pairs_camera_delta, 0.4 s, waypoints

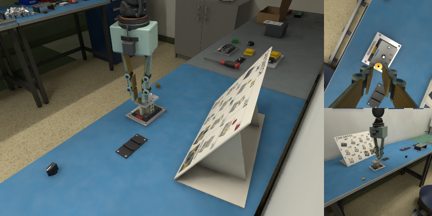R -78 -48 811, 1 80 60, 96 16 -22, 25. Base. Camera 553, -1 -81 -59

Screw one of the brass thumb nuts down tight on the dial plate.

position x=+5 y=+0 z=+0 rotation rx=-0.4 ry=-29.7 rz=-22.2 grip=+1 | base forward=+0 left=+0 turn_left=+0.0
